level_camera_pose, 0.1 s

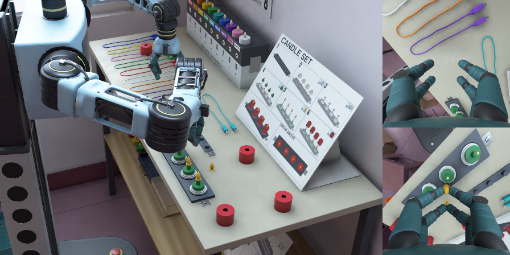R -3 926 1312, 1 100 0, 33 0 95, 6, tips 18 -11 130, 19 11 130, -19 7 129, -19 -6 128. L -77 904 1660, 0 100 0, 100 0 -9, 44, tips 19 30 131, 19 -30 131, -19 -30 131, -19 30 131. Base. Camera 1015, 0 56 83, 100 0 0
R499731578501600500533500595006t500500500i500500500m500500500r500500500 L481726665500600500600500491044t500500500i500500500m500500500r500500500 B500500500

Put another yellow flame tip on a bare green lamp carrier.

R496734580500600500533500595000t500506498i500491496m500496498r500503499 L481726665500600500600500491043
